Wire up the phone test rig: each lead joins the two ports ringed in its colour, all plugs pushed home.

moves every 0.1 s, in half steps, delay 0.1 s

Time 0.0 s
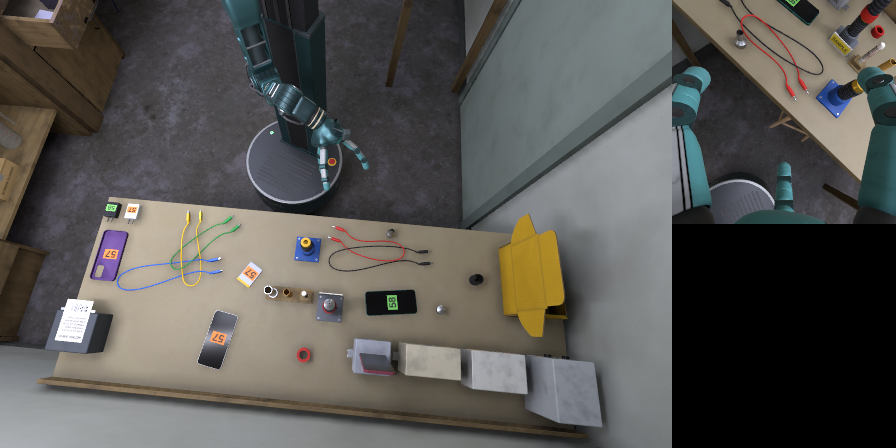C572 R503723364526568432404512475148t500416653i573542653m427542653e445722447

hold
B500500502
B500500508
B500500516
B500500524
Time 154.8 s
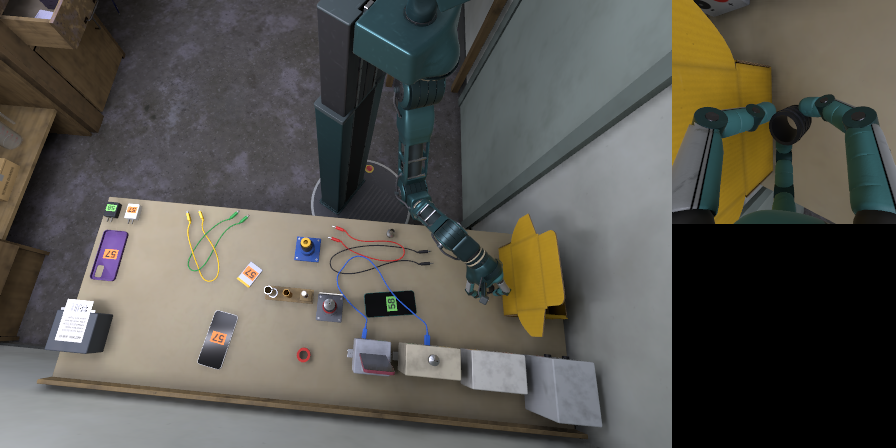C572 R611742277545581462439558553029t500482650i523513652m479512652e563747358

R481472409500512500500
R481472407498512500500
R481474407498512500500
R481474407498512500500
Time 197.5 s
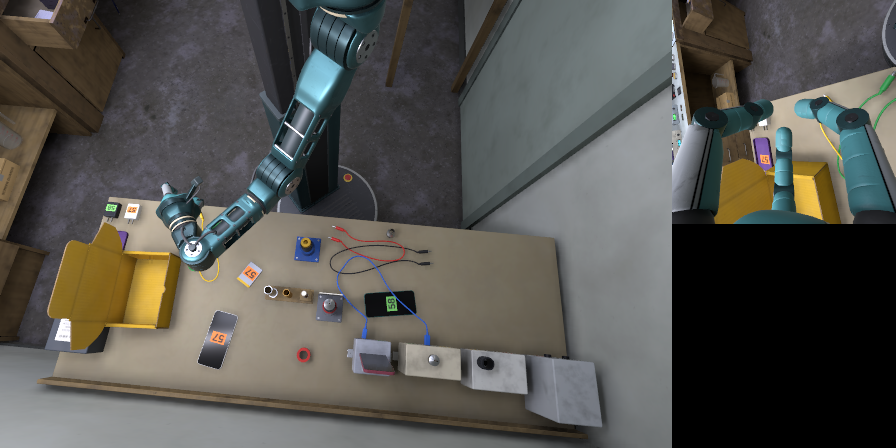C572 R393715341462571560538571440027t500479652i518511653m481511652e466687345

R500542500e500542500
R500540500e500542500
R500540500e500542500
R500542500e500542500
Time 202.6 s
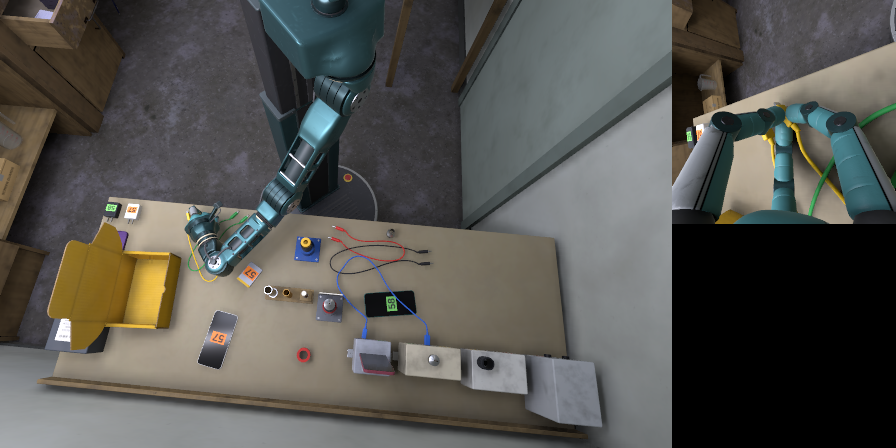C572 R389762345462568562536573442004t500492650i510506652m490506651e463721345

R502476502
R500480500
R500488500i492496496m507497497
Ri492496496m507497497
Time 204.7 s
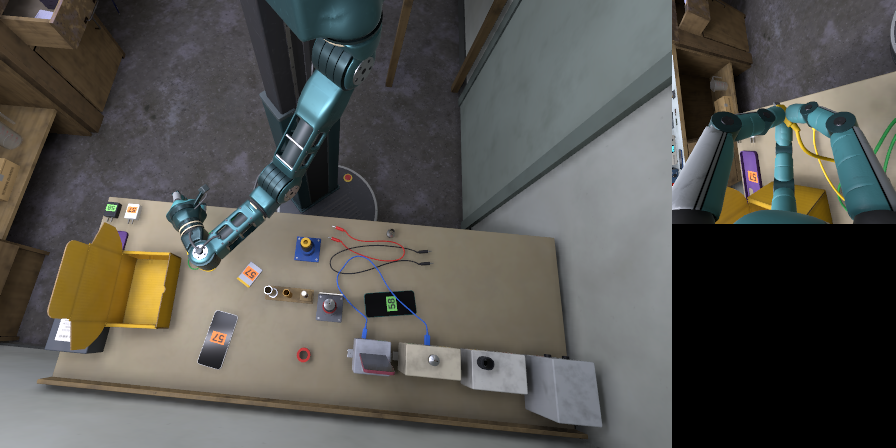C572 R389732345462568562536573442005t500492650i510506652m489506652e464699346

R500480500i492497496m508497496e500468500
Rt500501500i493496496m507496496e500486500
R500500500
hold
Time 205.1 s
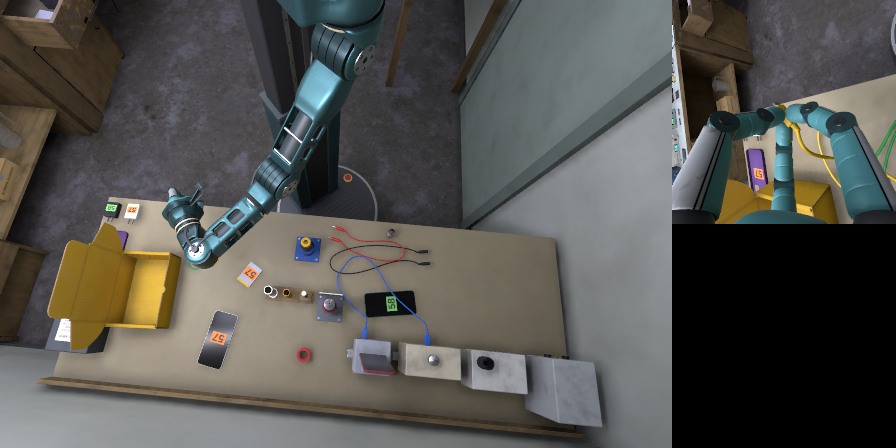C572 R389728345462568562536573442005t500492649i510506652m490506652e464693346

Rt500501500
hold
R502492498t500503498i490494494m510494494
R502482496502498502500t500504498i489494494
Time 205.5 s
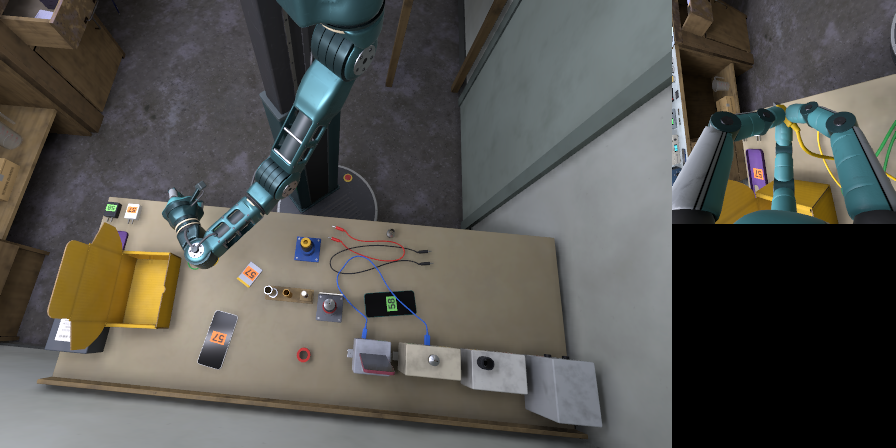C572 R389728345462568562536573442004t500492650i510506652m490506652e464693346

R504464488502496504500i489494493
R507442478504494504500m511494494
R509424472504494504500
R509412468506492506500
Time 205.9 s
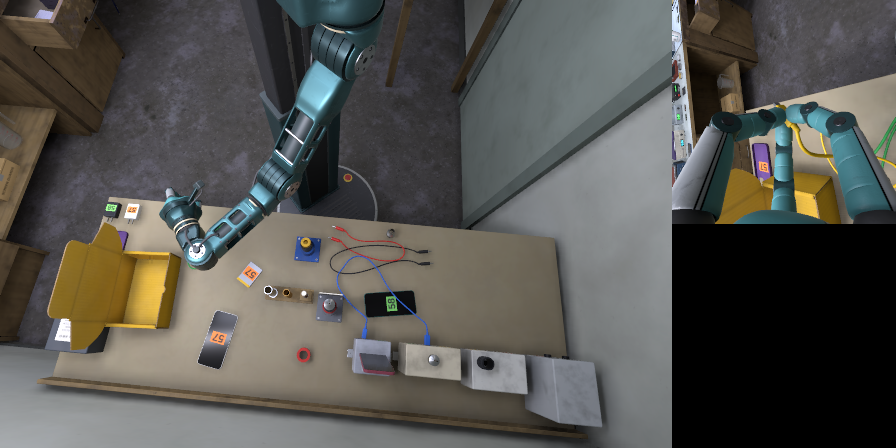C572 R390720343459567562536575444003t500494649i509505651m490506651e465694345

R511408468506492506500m511494494
R511406468506492506500m511494494
R511406468506492506500i489494494m511494494
R511406468506492506500i489494494m511494494
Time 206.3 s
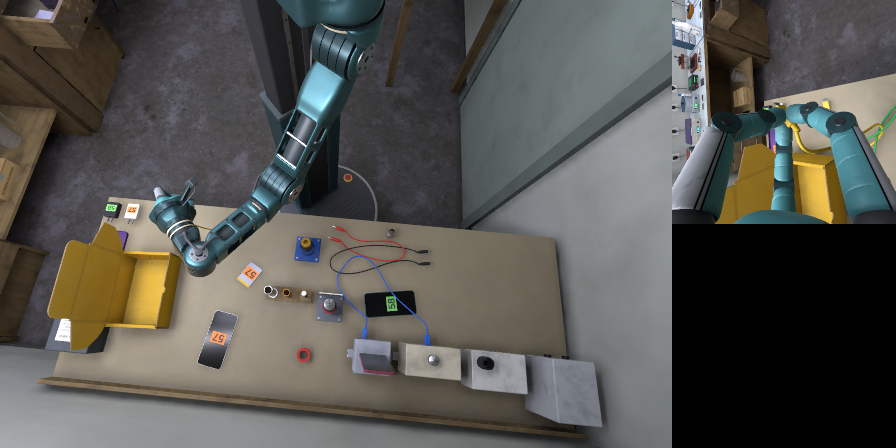C572 R392701336452562562536578449003t500494649i509505651m490506651e467692341

R513406470508490506500i489494494m511494494
R513408472508490508500m511495494
R513406472508490508500m511495494
R513406472508490506500i489494494m511495494
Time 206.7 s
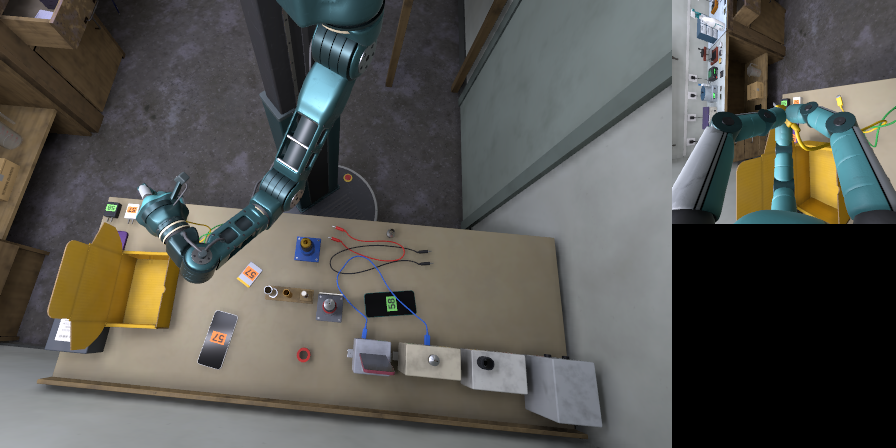C572 R394681329445557561536582456003t500494649i510505652m490506651e468687335

R515406473508492506500i488495494m511495494
R515406475508492508500i488495494m511495494
R513404478506490508500i488495493m511495494
R513404482506490506500i488495493m511495494
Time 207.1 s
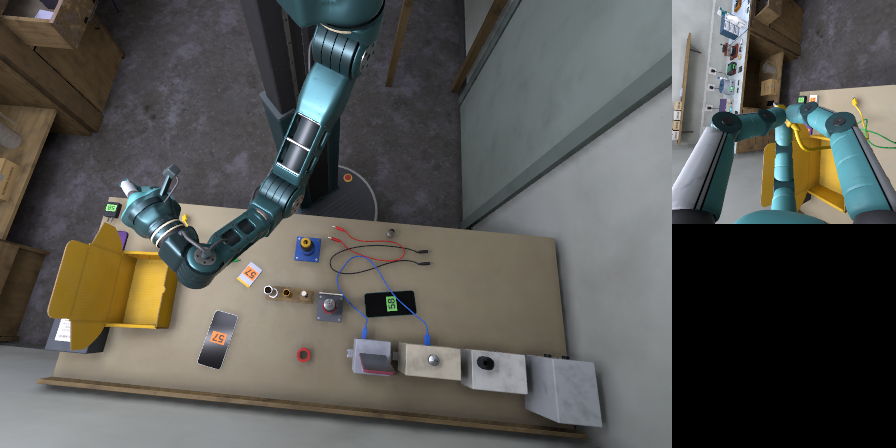C572 R397660323439550561535586463003t500494649i509505652m490506651e468681329

R514404486508490506500i488495493m511495494
R514404488508492508500i488495494m511495494
R512402490506494508500i488495494m512495494
R512402492504496506500i488495493m512495494
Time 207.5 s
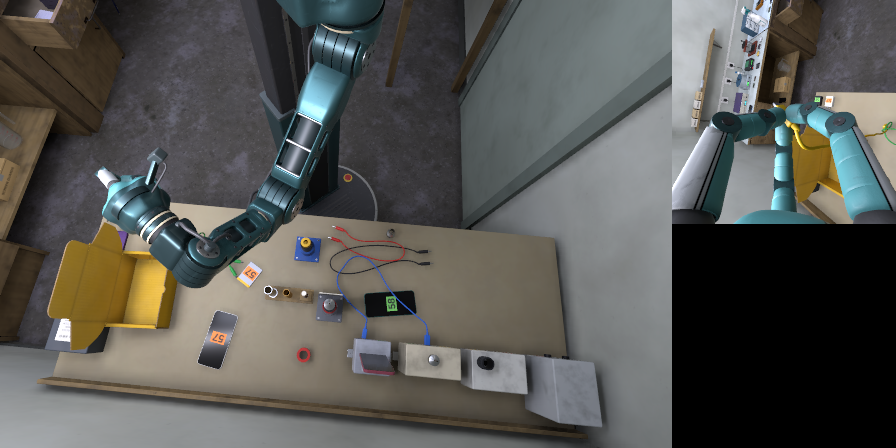C572 R400639319432544559533590470003t500494649i509505652m490506651e469674323

R512402496504496506500i488495493m512495494
R510402498506496506500i488495493m512495494
R510402500506498506500i488495493m512495494
R510400502504498506500i488495493m512495493
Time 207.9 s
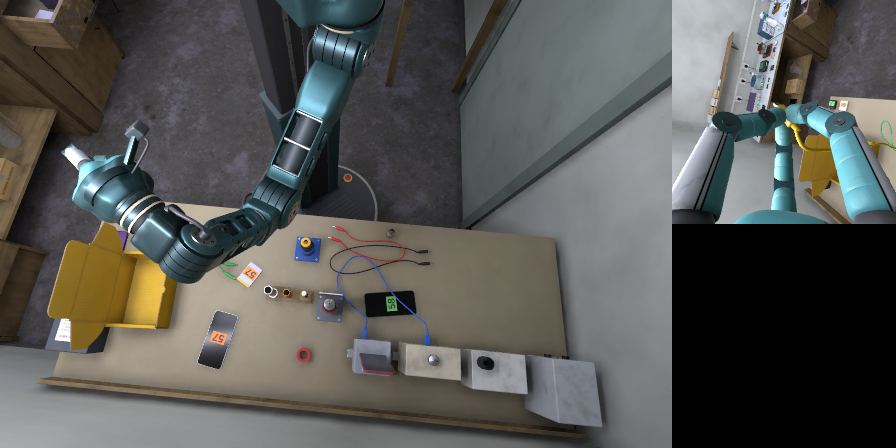C572 R402618318429539558530592475003t500494649i509505652m490506652e468662317

R510400504504496506500i488496493m512495493
R508402502506496506500i488496493m512496493
R508410502504496506500i488496493m512496494
R508422502504496506500i488496493m512496494
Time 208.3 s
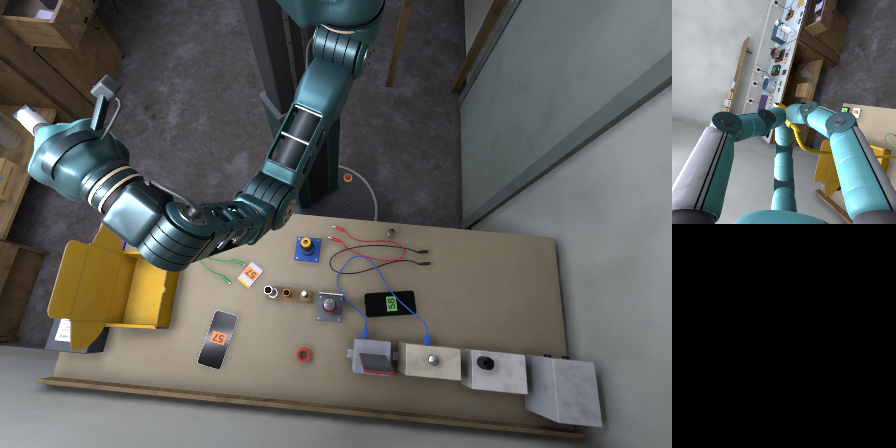C572 R404596318426534558527594479003t500494649i509505652m490506651e467649313

R506440502t500502499i488496493m512496494
R504460500502498504500i488496494m512496494
R502476500i488496494m512496494
R502490500i488496494m512496494
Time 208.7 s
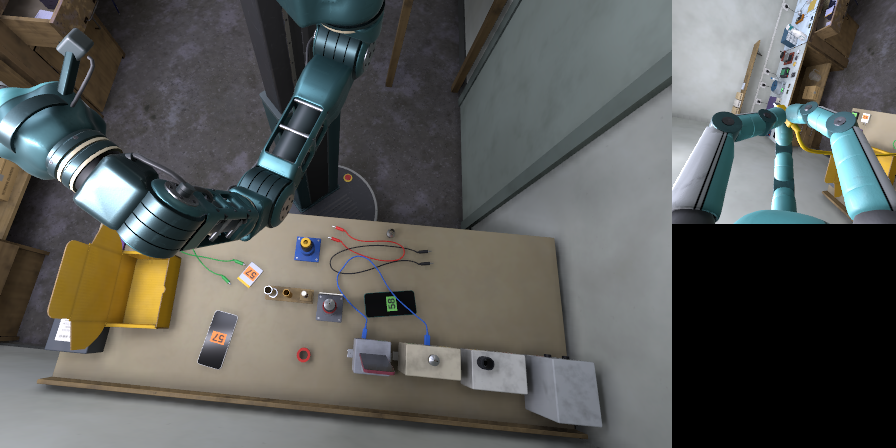C572 R405582319424531557525595481003t500494649i509505651m490506651e467639311

Ri487496493m512496494
Ri487496493m512496494
Ri487496493m512496494
Ri487496493m512496494
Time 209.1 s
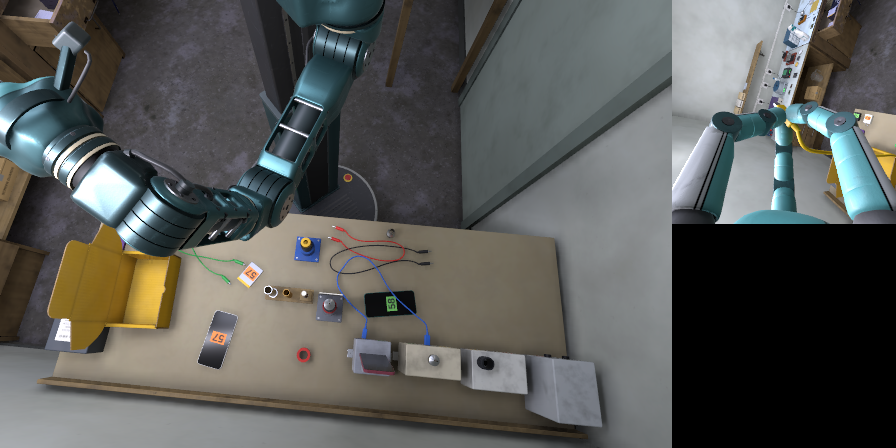C572 R406581319424530557524595481003t500494649i510505652m490506651e468638311

Ri487496493m512496494
Ri487496493m512496494
Ri487496493m512496494
Ri487496493m512496493
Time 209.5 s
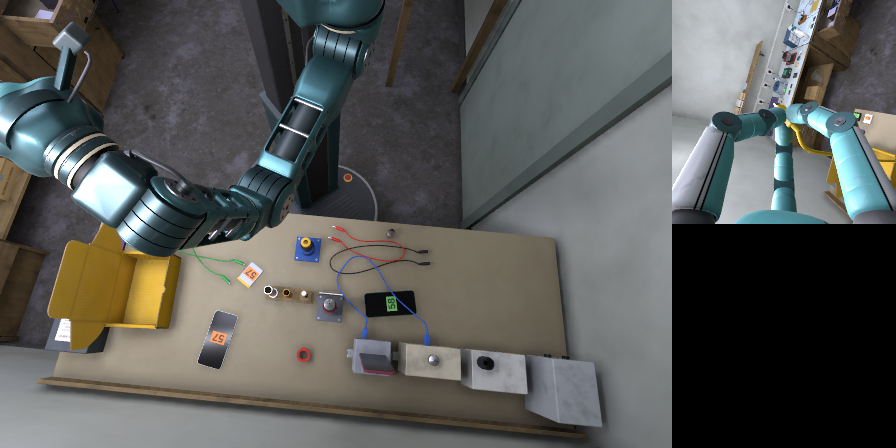C572 R406581319424530557524595481003t500494649i510505652m490506651e468639311

Ri487496493m512496493
Ri487496493m512497493
Ri487496493m512497494
Ri487496493m512497494
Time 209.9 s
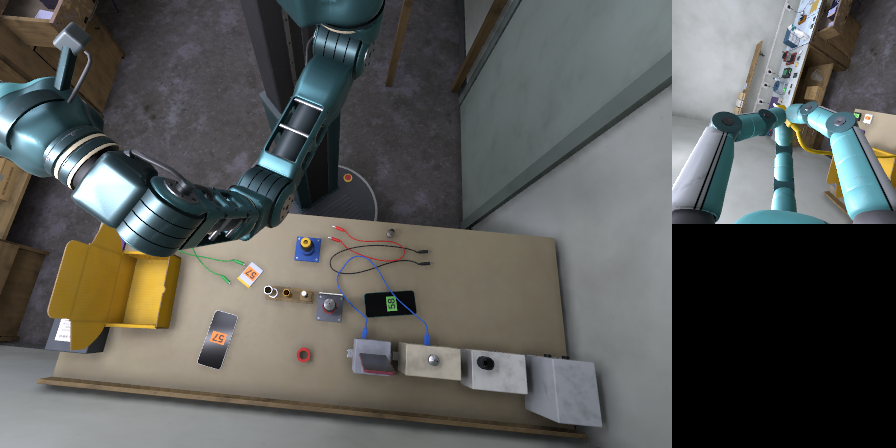C572 R406581319424530557524595481003t500494649i510505651m490506651e468639311

Ri487496493m512497494
Ri487496493m512497494
Ri487496493m513497494
Ri487496493m513497494
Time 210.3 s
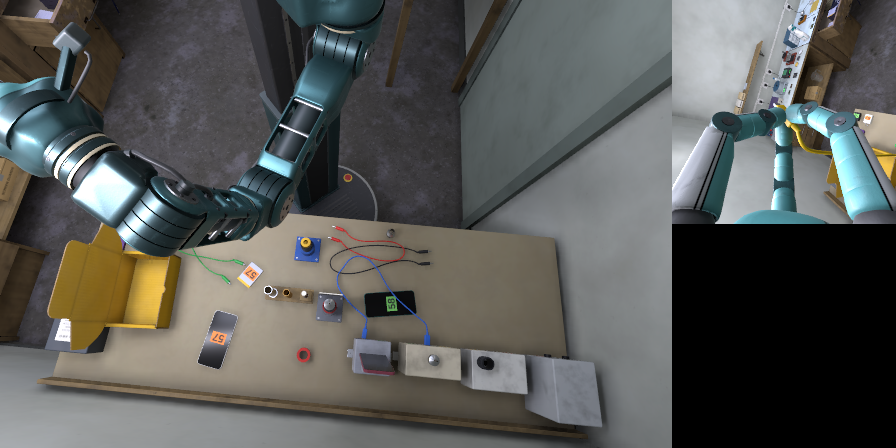C572 R406581319424530557524595481003t500494649i509505651m490506651e468639311

Ri487496493m513497494
Ri487496493m513497494
Ri487496493m513497494
Ri487496493m513497493
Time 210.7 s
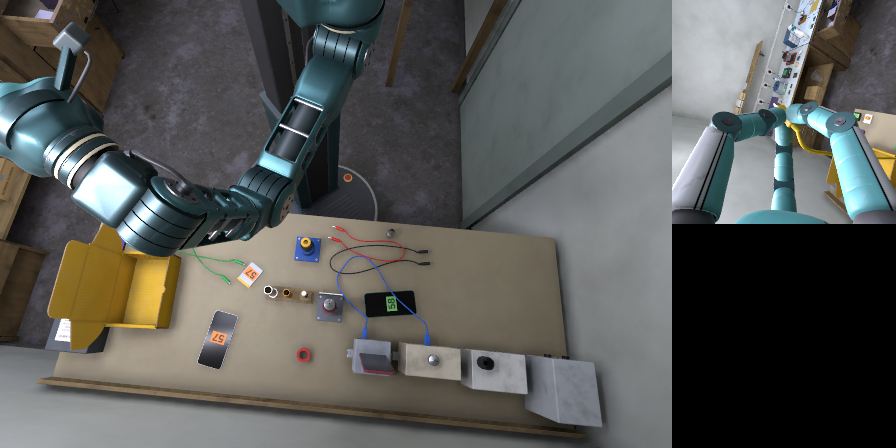C572 R406581319424530557524595481003t500494649i509505651m490506651e468639311

Ri487496493m513497493
Ri487496493m513497493
Ri486496493m513497494
Ri486496493m513497494
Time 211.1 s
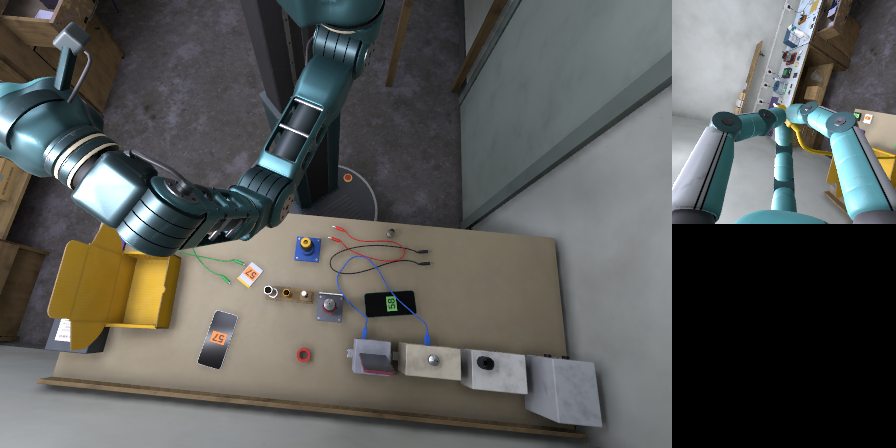C572 R406581319424530557524595481003t500494649i510505651m490506651e468639311

Ri486497493m513497494
Rt500501499i486497493m513497493
R500500502i486497492m513497493 B499500503
Ri486497493m513497494 B499500509
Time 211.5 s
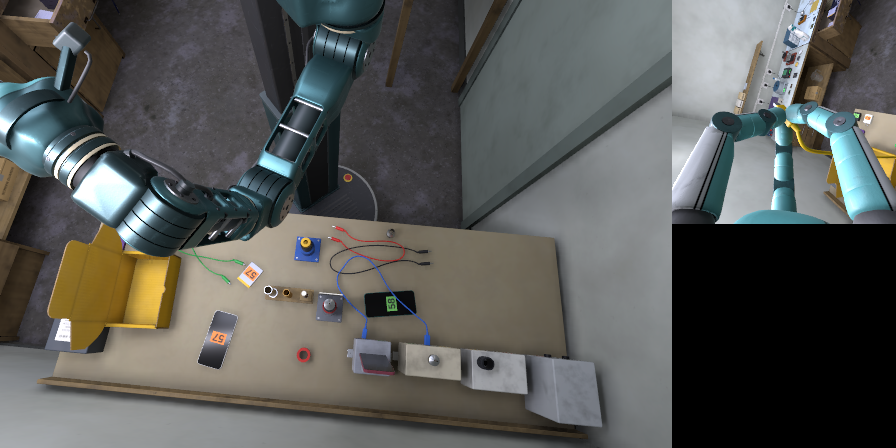C572 R406581319424530557524595481003t500493649i509505651m490506651e468639311

Ri487497494m512497494 B498500519
Ri487497494m512497494 B497500529
Ri486497493m513497494 B497500537
Ri486497493m513497494 B496500544
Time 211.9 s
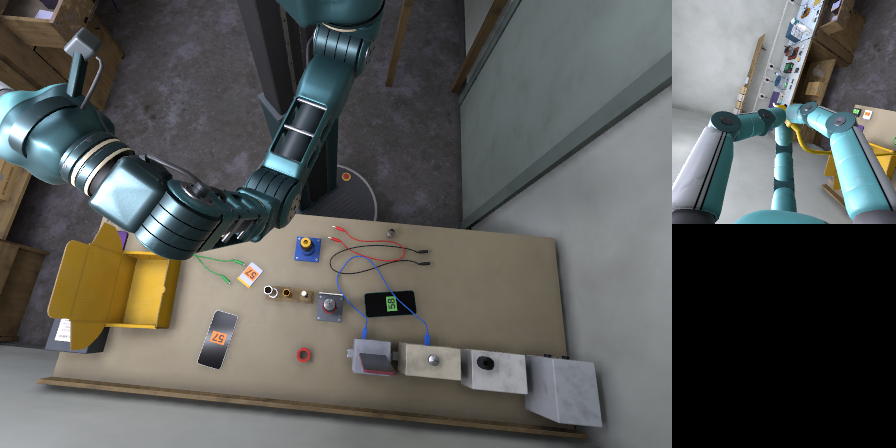C572 R410581315421530553525595483003t500493649i509505652m490506651e472639310

R502500500i486497493m513497494 B496500553
Rt500501500i486497493m513497493 B495500561
R502500500i486497493m513497493 B495500567
Ri486497493m513497493 B494500572
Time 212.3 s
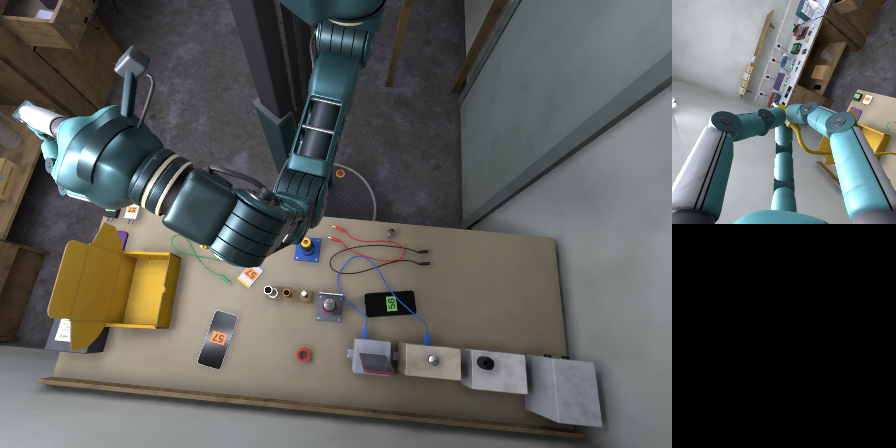C572 R423581304414530540527595487003t500493649i509505652m490506651e486639309

Ri487497493m513497494 B494499575
Ri487497493m513497494 B494499578
Ri486497493m513497494 B494499580
R500498500i486497492m513497493 B494499580
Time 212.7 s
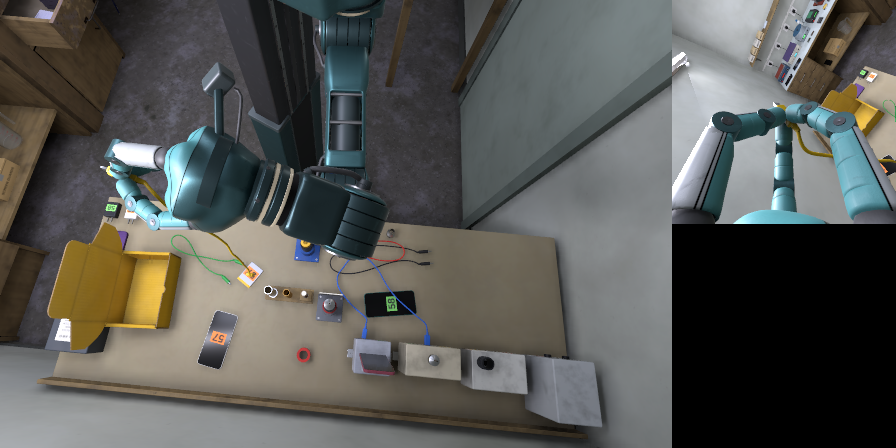C572 R446581293407530520530595493003t500493649i509505652m490506651e506639313

Ri486497493m513497493 B494499580
Ri487497493m513497493 B495499578
Ri487498494m512498494 B495499576
Ri487498494m513498494 B495499571
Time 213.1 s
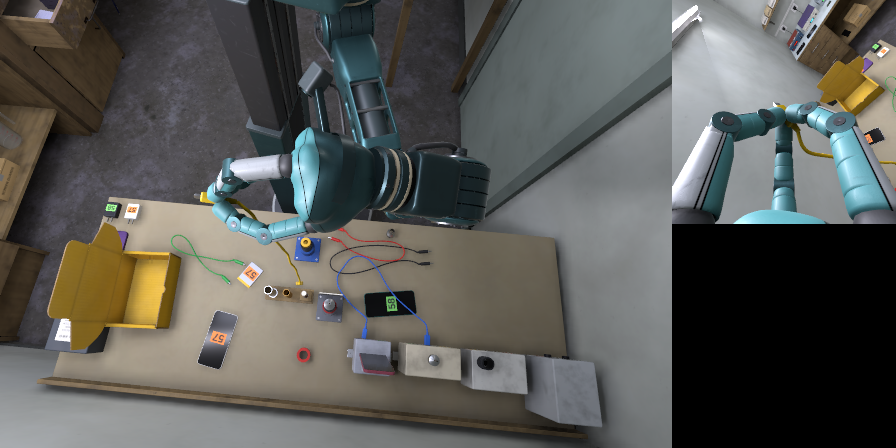C572 R472581288405530497530595501003t500493649i509505651m490506651e525638320

Ri487497493m513497493 B495499566
Ri486497492m514497493 B496499559
Ri486497492m513497493 B497499552
R498500500i487498494m513498494 B497499544
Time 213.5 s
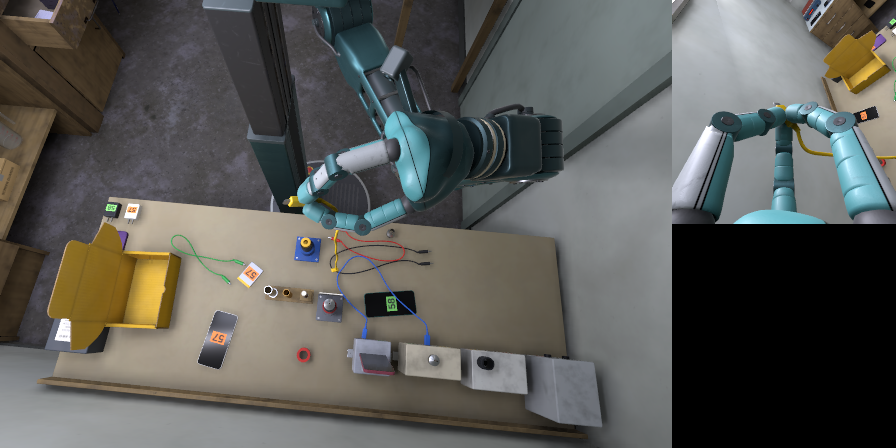C572 R494581288407530478530595507003t500493649i509505651m490506651e540638330

Ri487498494m513498494 B498499536
R498500500i487498494m513498494 B499499526
Ri486497492m514497493 B500499517
R498500498i486497492m514497493
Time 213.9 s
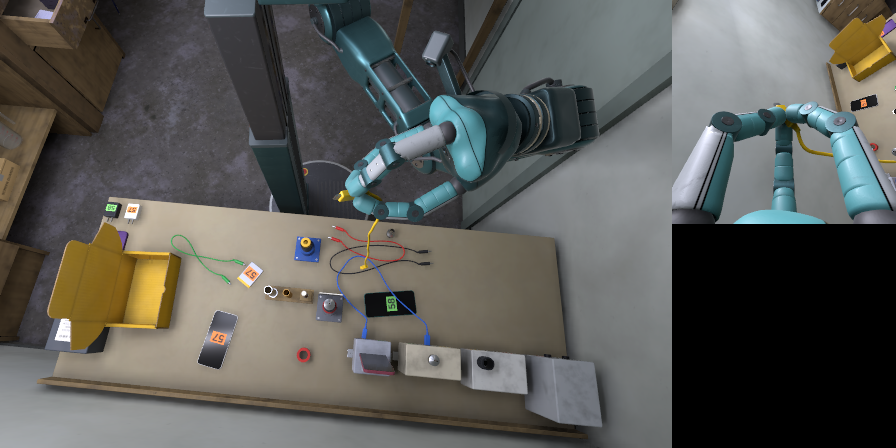C572 R506581290410530468529595510003t500493649i509505651m490506651e546639337

Ri486497493m513498494 B504499497
Ri487498494m513498494 B511499486
Ri487498494m513498494 B520499477
R506500500i486497493m514498493 B528498471
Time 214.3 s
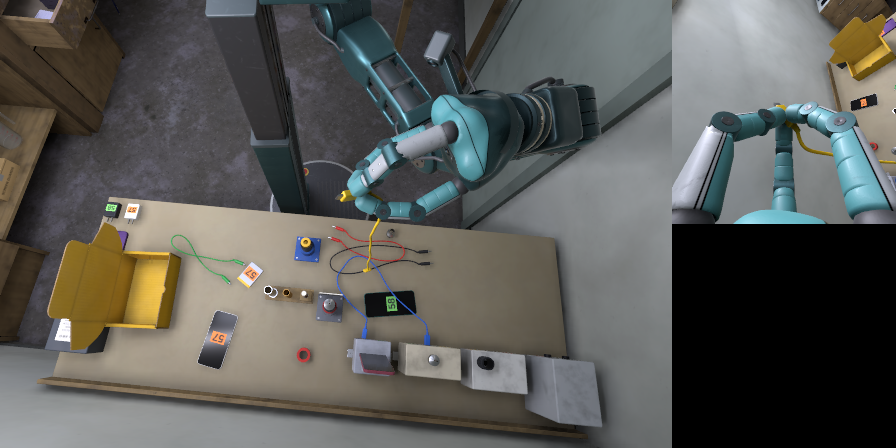C572 R504581289410531469529595509003t500493649i509505651m490506651e547639336

Ri486497492m514497493 B536498465
Ri486497493m514498494 B542498457
Ri486497493m513498493 B548498449
R500502498i487498494m513498494 B552497440
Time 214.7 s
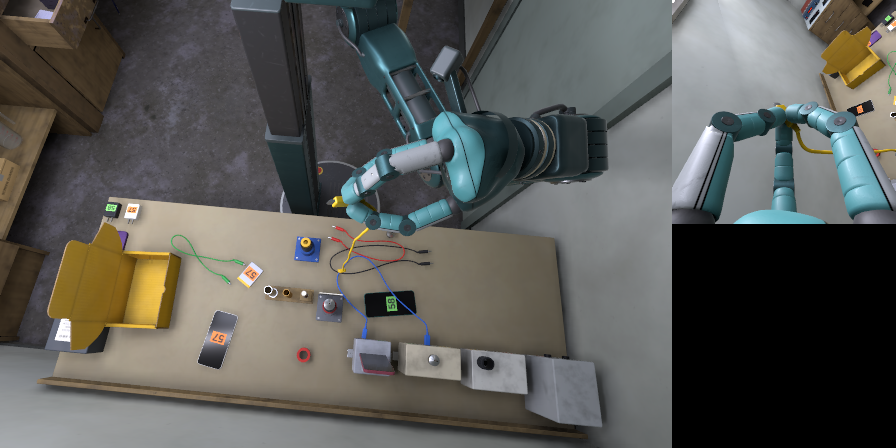C572 R504581287407530482530595505003t500493649i509505651m490506651e551639327

R498502498500502500500i486498493m513498493 B556497434
Ri486497493m513498493 B559497430
Ri486497493m513498493 B561497427
R502500498i486497493m513498494 B562497424
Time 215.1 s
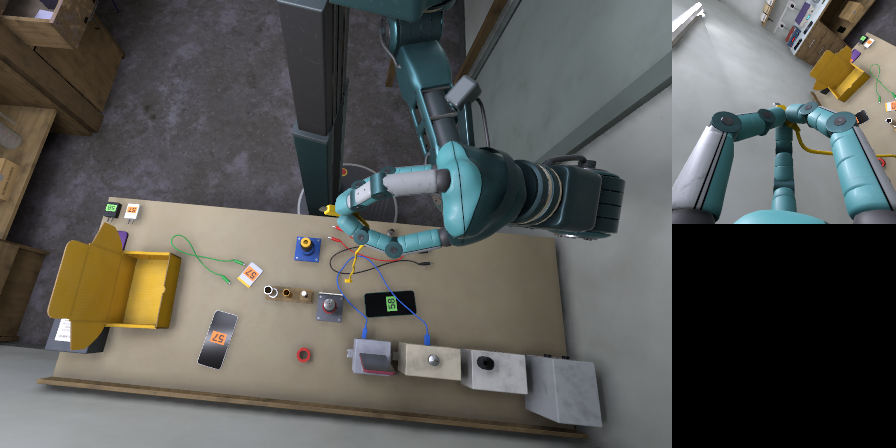C572 R501581283405530502530595499003t500493649i509505651m490506651e557639313

Ri486497493m513498494 B561496423
Ri486498493m513498494 B559496424
Ri486497493m514498494 B557497428
Ri486497493m514498494 B554497434
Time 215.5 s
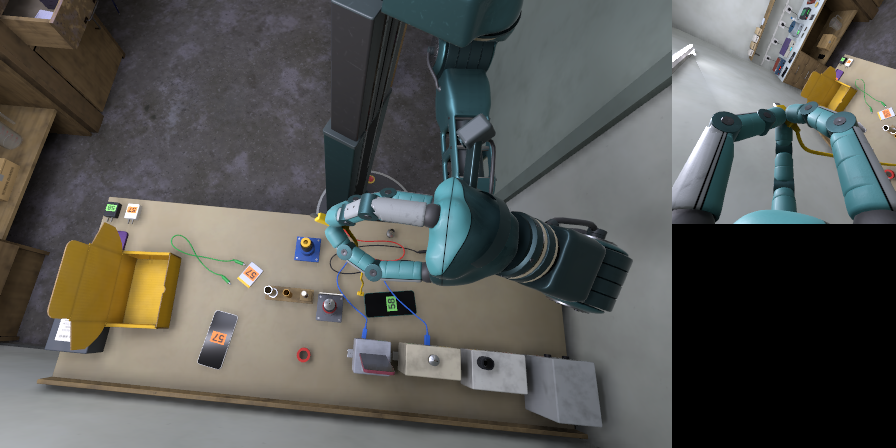C572 R498581280408530525529595492003t500493649i509505651m490506651e558639296

Ri486497493m514498493 B549498438
Ri486498493m514498493 B543498444
R498500502i486498493m514498493 B536498453
Ri486498493m513498494 B529499462
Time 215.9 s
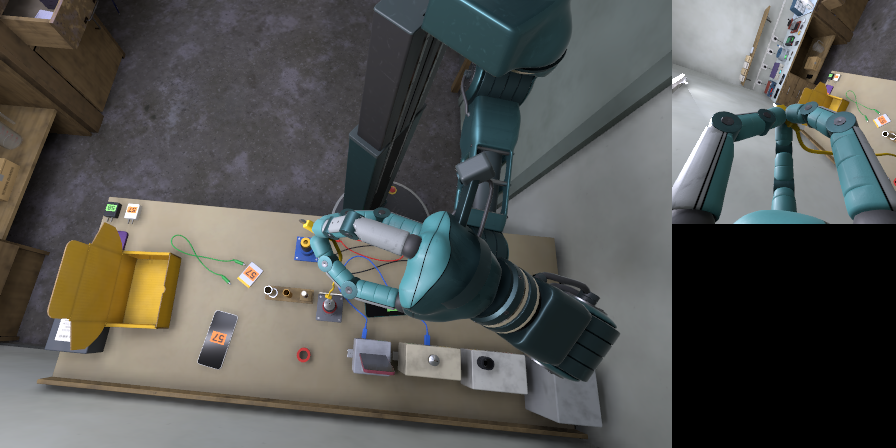C572 R495581278414530542527595486003t500493649i509505651m490506651e557639282

Ri486498493m513498494 B522499474
R498498504i486498493m513498493 B514500483
R502498502500498500500i486498493m513498493 B506500492
Ri486498493m513498493
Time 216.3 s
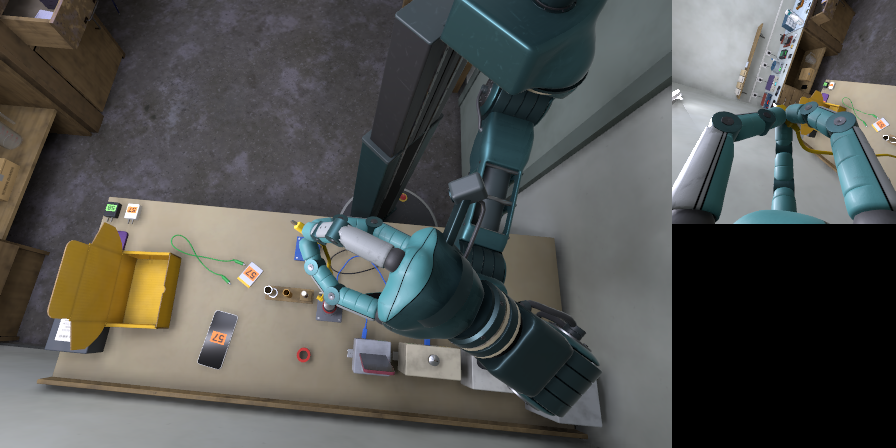C572 R493581277418530549526595484003t500493649i509505651m490506651e556638276

Ri486498493m513498494
Ri486498493m513498494
Ri486498493m513498494
Ri486498493m514498493
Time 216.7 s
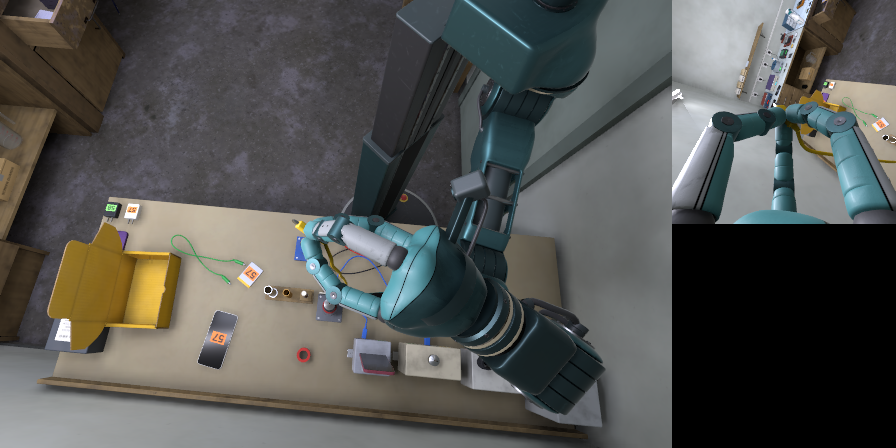C572 R493581277418530549526595484003t500493649i509505651m490506651e556639276

Ri486498493m514498493
Ri486498493m514498494
Ri486498493m513498494
Ri486498493m513498494
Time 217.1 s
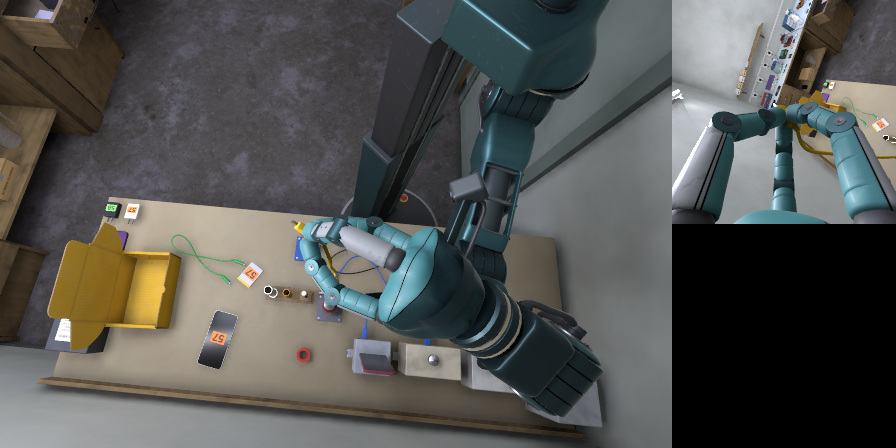C572 R493581277418530549526595484003t500493649i509505651m490506651e556639276

Ri486498493m514498493
Ri486498493m514498493
Ri486498493m514498493
Ri486498493m513498494
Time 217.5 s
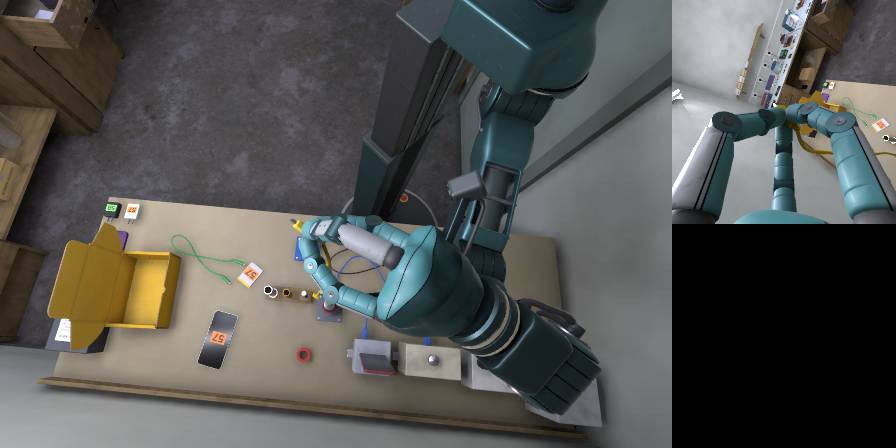C572 R493581277418530549526595484003t500493649i509505651m490506651e555639276

Ri486498493m513498494
Ri486498493m513498494
Ri486498493m513498494
Ri486498493m514498494
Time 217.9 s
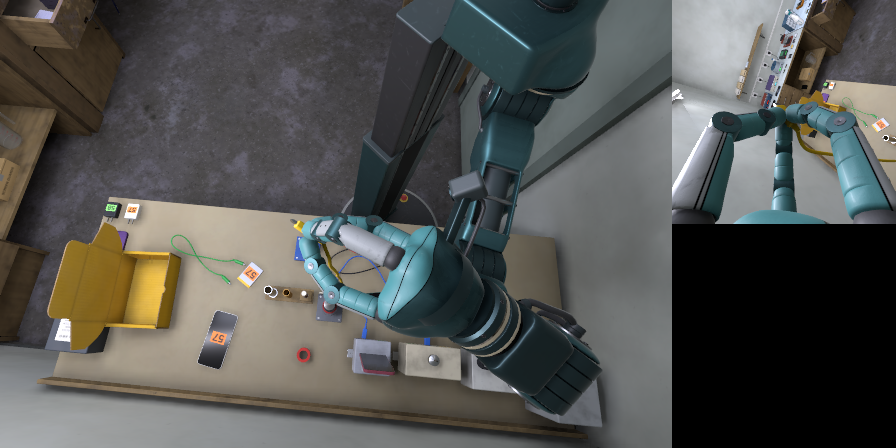C572 R493581277418530549526595484003t500493649i509505651m490506651e556639276

Ri486498493m514498494
Ri486498493m514498493
Ri486498493m513498493
Ri486498493m513498493
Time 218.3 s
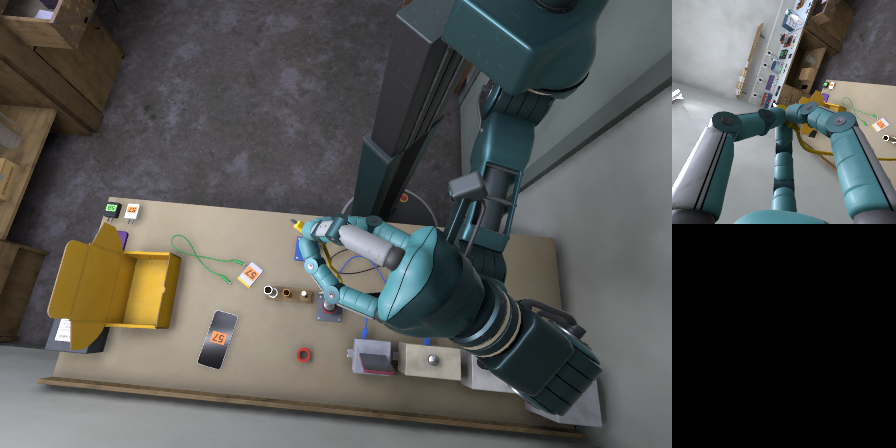C572 R493581277418530549526595484003t500493649i509505651m490506651e556639276

Ri487498493m513499494
Ri486498493m513498494
Ri486498493m513498494
Ri486498494m513498494
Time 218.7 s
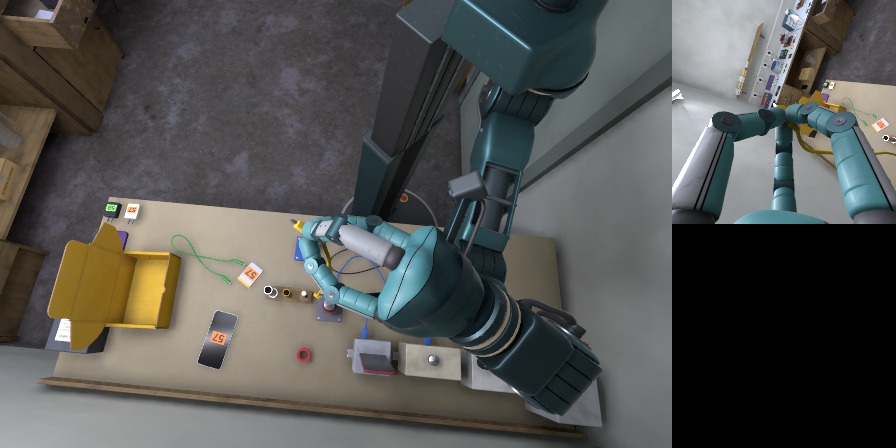C572 R493581277418530549526595484003t500493649i509505651m490506651e556639276

Ri486498494m513498494
Rt500502499i486498493m513498494
Ri486498493m514498494
Ri486498493m514498494
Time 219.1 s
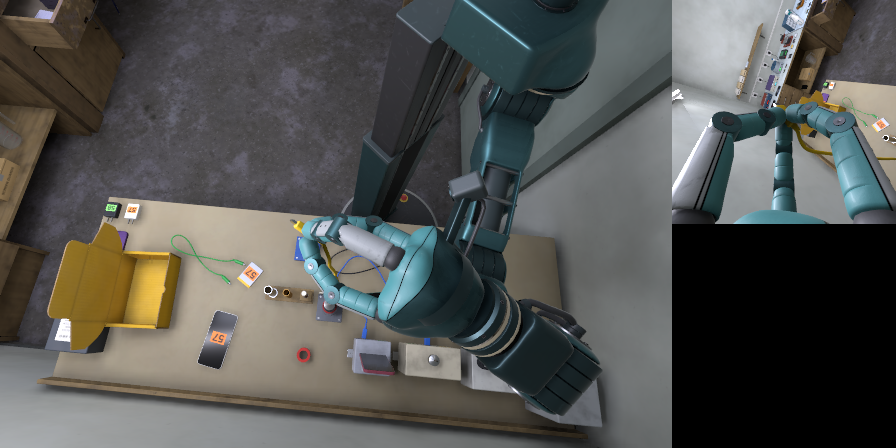C572 R493581277418530549526595484003t500493649i509505652m490506651e556639276

Ri486498493m514498493
Ri486498493m513498493
Ri487498493m513498493
Ri487498493m513499494
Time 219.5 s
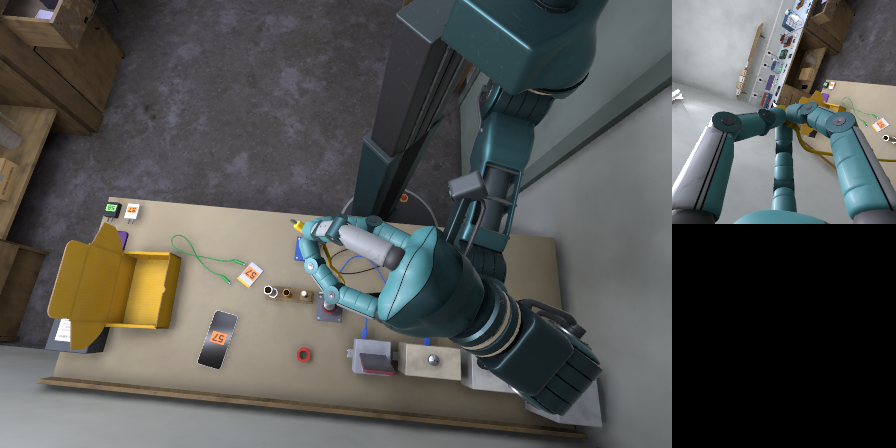C572 R493581277418530549526595484003t500493649i509505652m490506651e556639276

Ri487498493m513498494
Ri486498493m513498494
Ri486498493m513498494
Ri486498493m513498494
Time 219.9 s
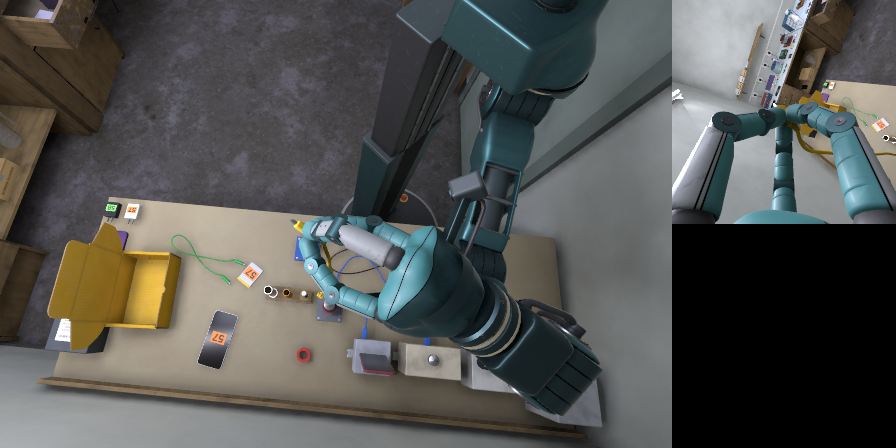C572 R493581277418530549526595484003t500493649i509505651m490506651e556639276

Ri486498493m513498494
Ri486498493m513498494
Ri486498493m513498494
Ri486498494m513498494
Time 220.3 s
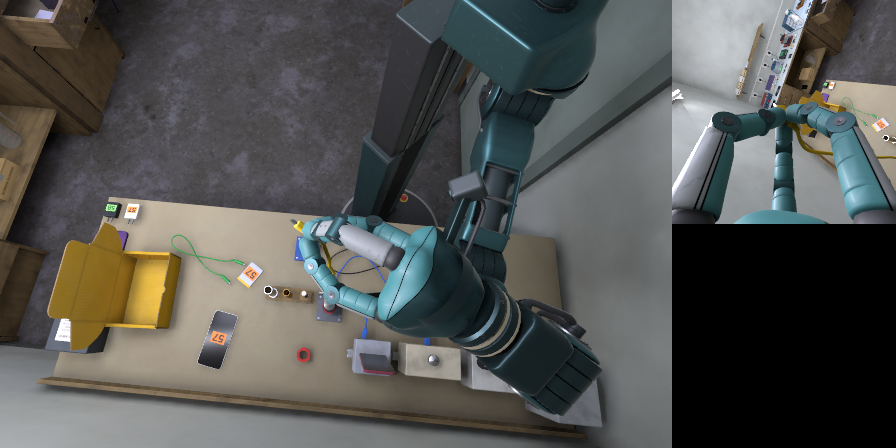C572 R493581277418530549526595484003t500493649i509505651m490506651e556639276

Ri486498494m513498494
Ri486498493m514498494
Ri486498493m514498494
Ri486498493m514498493
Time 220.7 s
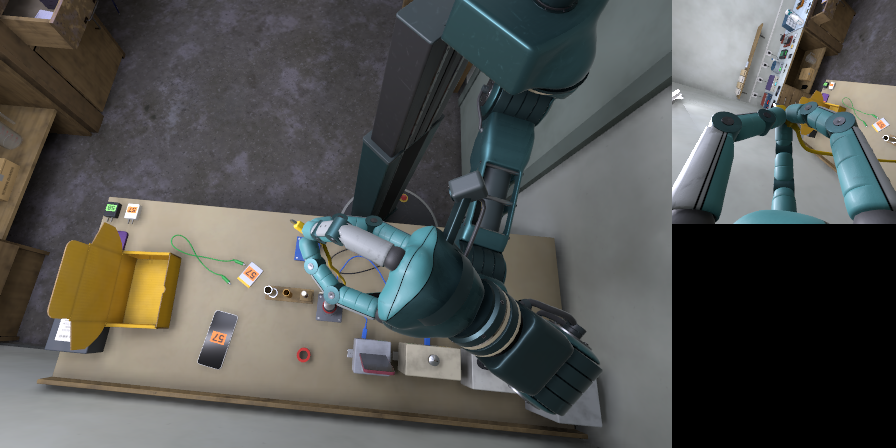C572 R493581277418530549526595484003t500493649i509505652m490506651e556639276

Ri486498493m513498493
Ri486498493m513498493
Ri487498493m513499494
Ri487498493m513498494
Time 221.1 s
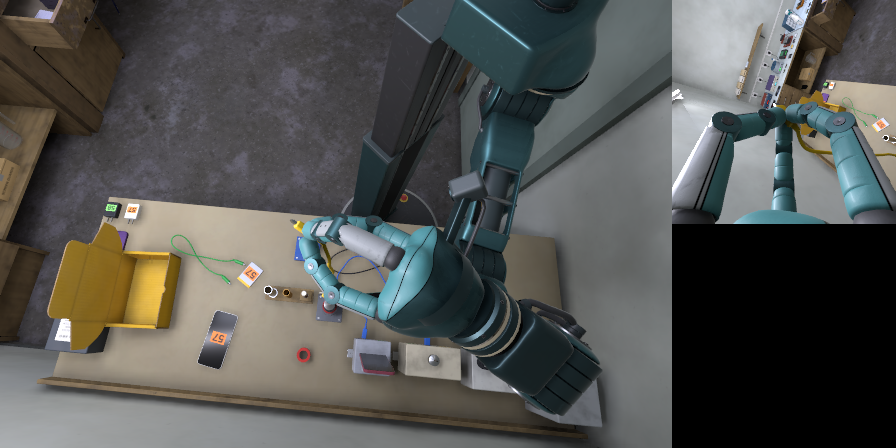C572 R493581277418530549526595484003t500493649i509505652m490506651e556639276

Ri487498493m513498494
Ri486498493m513498494
Ri486498493m513498494
Ri486498493m513498494
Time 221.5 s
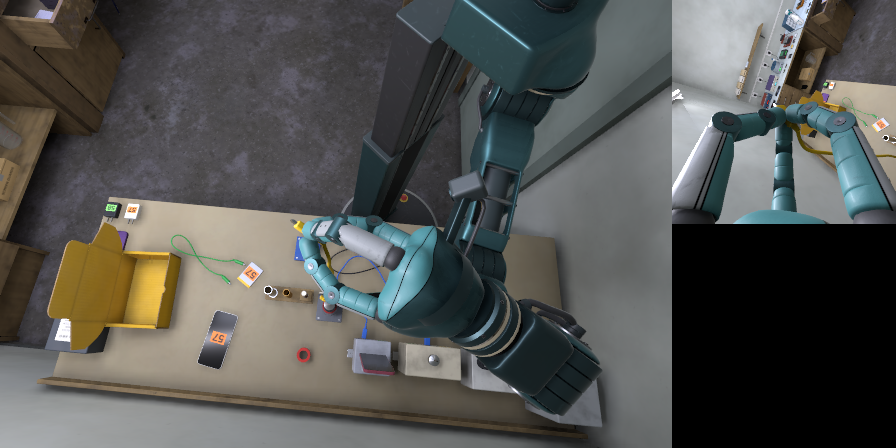C572 R493581277418530549526595484003t500493649i509505651m490506651e556639276

Ri486498493m513498494
Ri486498494m513498494
Ri486498494m513498494
Ri486498493m514498494
